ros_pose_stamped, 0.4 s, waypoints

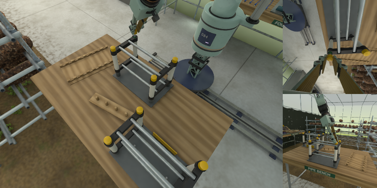R 730 -221 286, -12 -48 -87, 97 -26 0, 26. Camera 1248 312 777, -39 -36 -85, -69 72 1
pose: {position: {x: 0.7300, y: -0.2211, z: 0.2863}, orientation: {x: 0.766, y: 0.590, z: -0.201, w: 0.157}}
gripper: {position: 0.0263}

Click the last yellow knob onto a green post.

pose: {position: {x: 0.7281, y: -0.2248, z: 0.2834}, orientation: {x: 0.766, y: 0.588, z: -0.206, w: 0.158}}
gripper: {position: 0.0003}
